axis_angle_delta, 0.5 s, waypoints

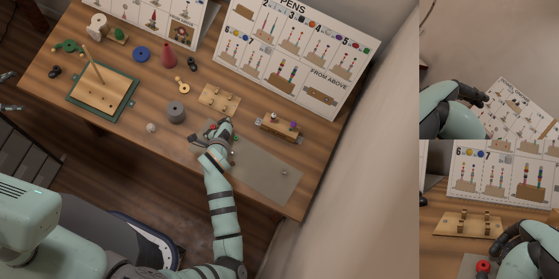R 551 -154 11, 22 54 -81, 92 -39 -1, 15, tips 14 19 91, 14 59 91, 5 36 62. L 350 329 209, 72 -69 -1, -69 -72 -9, 81, tips 13 10 103, 18 -89 104, 3 -89 105. Base. Camera 141 -353 1368, 26 13 -96, 44 -90 -1

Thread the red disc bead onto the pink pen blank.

right position: 0.1 0.4 -0.9; rotation: -0.28 -0.75 -0.60 0.1; gripper: 1.1; thumb: 0.1 0.4 0.0; index: 0.1 -0.4 0.0; middle: 0.0 0.0 0.0
left position: 0.0 0.0 0.0
base: 0.0 0.0 0.0
